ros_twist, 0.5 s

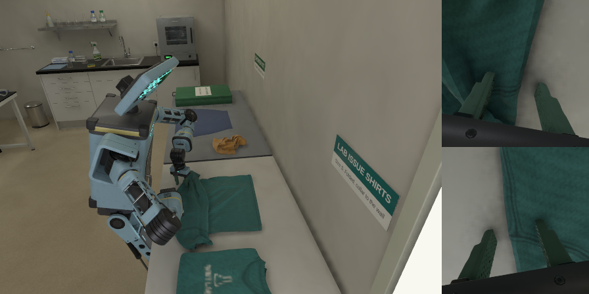R 188 -219 15, -1 0 -100, 87 49 -1, 50. L 218 143 14, 1 0 -100, -89 45 -1, 51. Base. Camera 363 -1228 1042, 6 86 -50, 100 -9 -3

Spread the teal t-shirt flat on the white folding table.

right_twist: {linear: {x: -0.001, y: -0.001, z: 0.000}, angular: {x: 0.00, y: -0.01, z: 0.00}}
right_gripper: {position: 0.041}
left_twist: {linear: {x: -0.001, y: 0.001, z: 0.000}, angular: {x: -0.01, y: 0.00, z: 0.00}}
left_gripper: {position: 0.040}
cmd_vel: {linear: {x: 0.000, y: 0.000}, angular: {z: 0.000}}
